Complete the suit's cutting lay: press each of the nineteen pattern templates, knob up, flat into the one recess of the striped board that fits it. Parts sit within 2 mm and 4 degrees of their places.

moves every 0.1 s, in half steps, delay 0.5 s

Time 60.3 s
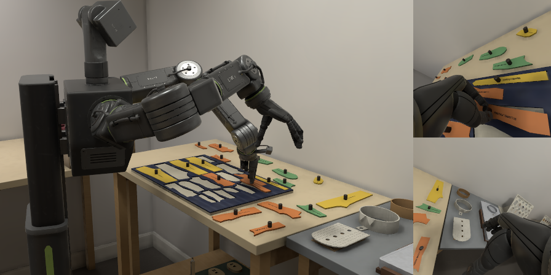C514 R540580545500600500600500500080t513490603i518589604m503590605r489590602l476588586e478547480 L536639651500600500476500403004t512476605i514455606m506464560r492466554l482467549e480554668

hold
L497500503499492496500
L497502505501484492500
hold
L495502504
L496502501
hold
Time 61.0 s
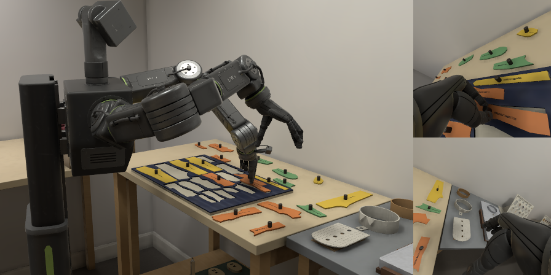C514 R540580545500600500600500500080t513490603i518589604m503590605r489590602l476588586e479547480 L536639651500600500476500403004t512476605i514455606m506464560r492466554l482467549e480554668

L498504501
L498506501
L498510501
L497510503
L497506503499498498500
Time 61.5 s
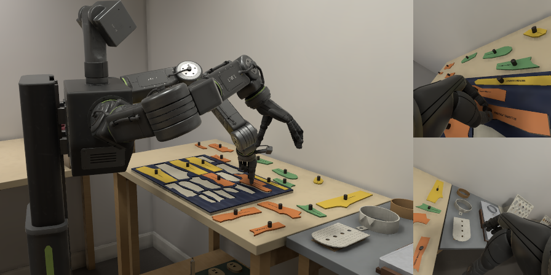C514 R540580545500600500600500500080t513490603i518589604m503590605r489590602l476588586e479547480 L535640651504600501483501401004t512476605i514455606m506464560r492466554l482467549e480555668

hold
hold
L498502501500500500500
hold
Lt501496500r500500499
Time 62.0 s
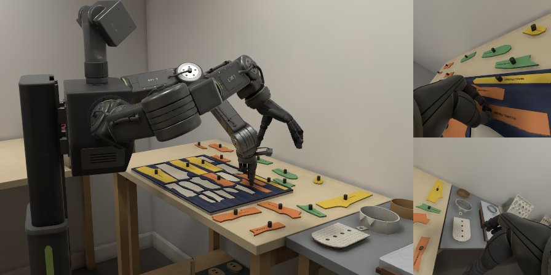C514 R540580545500600500600500500080t513490603i518589604m503590605r489590602l476588586e479547480 L536642651503600501483501401004t512476605i514455606m506464560r492466554l482467549e481556668

L497500500t500499500r500500499
L497498500t500501500i500499500r500500501
Lt500501500i500498501r500500501
L498496501t500502500
L498486501t500502500i499496501
L497472505t500505500i499493500
L491460523500496500500t501508499i499486499m500500501l500500501e489468515
L484456550500492500500t500505499i499489499m500500502
L475464586500488500500t501501499r500500501
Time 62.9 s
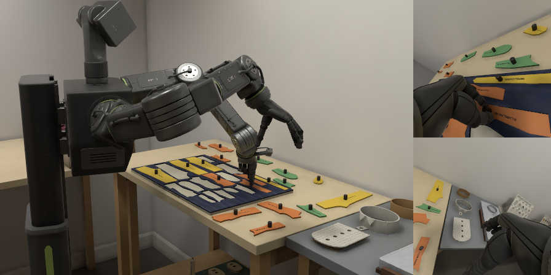C514 R540580545500600500600500500080t513490603i518589604m503590605r489590602l476588586e479547480 L535642651504600501484501401005t512477605i514455606m506464560r492466555l482467549e481556668

L468478612498484501500t500498500i500497499e465462555
L464490629500480503500t500497500e462470557
L462494633500478503500t500497500e460480559
L462498633500478503500e457494564
L462498633500480503500e454504567
